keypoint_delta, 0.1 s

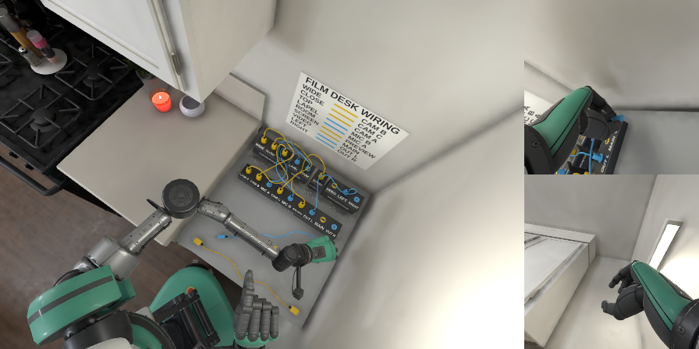R 21 516 -12, 6 -27 96, 2 -96 -27, 16, tips 15 25 124, 15 69 125, 7 43 74, -10 40 67, -21 39 60. L 293 910 76, 34 92 20, -93 36 -8, 0, tips 19 -36 124, 16 -56 126, 6 -45 63, -10 -43 56, -22 -42 51. Base. Camera 1028, 8 93 36, 100 -8 0

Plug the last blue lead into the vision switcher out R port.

R500500500500495499500504501t500500500i500500500m500500500r500500500l500500500 L517502514501492525501493519t502469486i506530484m500500500r500500500l500500500 B500500500
